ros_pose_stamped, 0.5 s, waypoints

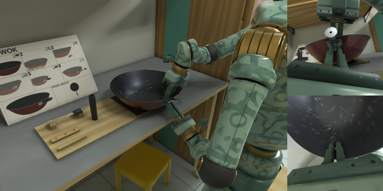R 375 145 87, 25 18 -95, -10 -97 -21, 9. L 357 153 61, 80 -21 56, -2 -94 -33, 12. Base. Camera 24 830 537, 49 -71 -50, -82 -57 1
right_pose: {position: {x: 0.3751, y: 0.1448, z: 0.0873}, orientation: {x: -0.986, y: 0.060, z: -0.119, w: 0.098}}
right_gripper: {position: 0.0085}
left_pose: {position: {x: 0.3567, y: 0.1533, z: 0.0605}, orientation: {x: -0.445, y: 0.154, z: -0.880, w: 0.069}}
left_gripper: {position: 0.0122}
base: {forward: 0.0000, left: 0.0000, turn_left: 0.000}

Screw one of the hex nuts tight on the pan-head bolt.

right_pose: {position: {x: 0.3747, y: 0.1448, z: 0.0880}, orientation: {x: -0.986, y: 0.060, z: -0.119, w: 0.099}}
right_gripper: {position: 0.0060}
left_pose: {position: {x: 0.3563, y: 0.1500, z: 0.0606}, orientation: {x: -0.469, y: 0.002, z: -0.856, w: -0.218}}
